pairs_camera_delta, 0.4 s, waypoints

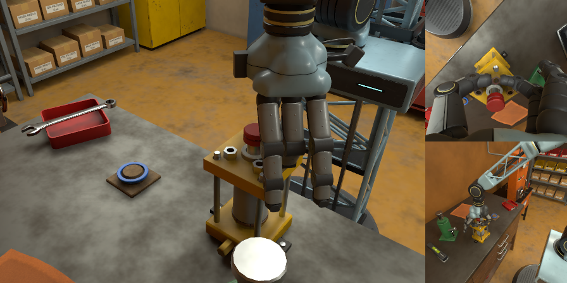R 93 15 561, 2 85 52, 12 51 -85, 12, tips 0 -19 157, 30 95 176, 0 16 160, -30 95 176. Base. Camera 1398, 0 -81 -58

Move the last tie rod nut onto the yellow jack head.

position x=+0 y=+1 z=+1 rotation rx=-0.1 ry=+0.0 rz=-0.1 grip=+3 thumb thumb_x=+0 thumb_y=-2 thumb_z=+0 index index_x=+0 index_y=+0 index_z=+0 middle middle_x=+0 middle_y=+2 middle_z=-1 ring ring_x=+0 ring_y=+0 ring_z=+0 | base forward=+0 left=+0 turn_left=+0.0
